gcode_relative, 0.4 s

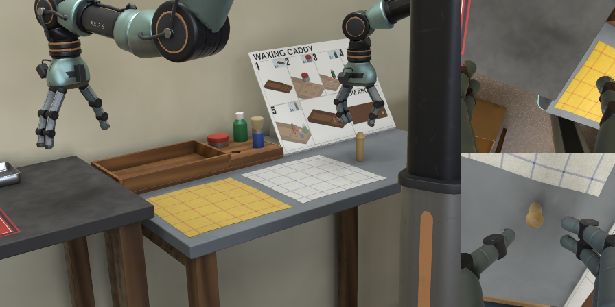R 262 -426 109, 0 0 -100, 100 -6 0, 50, tips 0 -34 145, 12 33 147, -12 33 146. L 544 237 206, 0 0 -100, 0 -100 0, 126, tips 0 75 145, 12 -74 147, -12 -74 147. Base. Camera -446 1022 510, 59 -76 -29, -80 -60 -5

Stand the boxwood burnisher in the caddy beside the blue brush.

T1 G91 G1 X-3.3 Y-1.6 Z-4.6 A0.0 B-0.1 C-0.4 S49.9
